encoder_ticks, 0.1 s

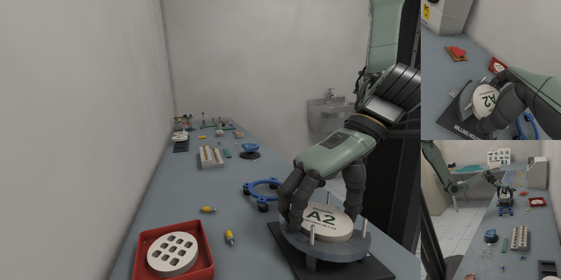R joints -27 9 91 -32 -73 53, 611 164 70, 8 -3 -100, 91 -40 8, 91, tips 20 2 149, 31 112 150, 8 112 150, -13 52 67. Torso joints 749. Camera 929 355 317, -44 -86 -25, -88 48 -8
1740,2145,3088,1680,1219,2650,91,20,2,149,31,112,150,8,112,150,-13,52,67,749

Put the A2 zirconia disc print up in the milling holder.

1740,2145,3082,1681,1224,2652,76,21,27,149,30,100,151,8,100,149,-13,52,67,749
